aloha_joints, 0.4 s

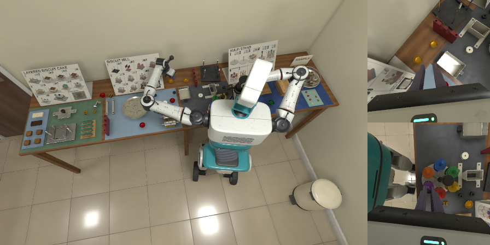R joints 118 20 -102 123 -69 64 3, 293 12 966, -2 19 -98, 100 8 0, 12. L joints 103 80 -97 91 -81 75 -17, 505 457 964, 33 -18 -93, -47 -88 0, 26. Torso joints 333. Base. Camera -494 247 2175, 45 6 -89, 10 -100 -2
[1.798, 1.388, -1.688, 1.588, -1.413, 1.310, -0.303, 0.20, 2.054, 0.346, -1.782, 2.146, -1.211, 1.113, 0.051, 0.10, 0.333, 0.000, 0.000, 0.000]

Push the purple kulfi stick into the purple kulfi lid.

[1.798, 1.388, -1.689, 1.588, -1.412, 1.310, -0.303, 0.20, 2.010, 0.319, -1.864, 2.168, -1.315, 1.034, 0.094, 0.00, 0.333, 0.000, 0.000, 0.000]
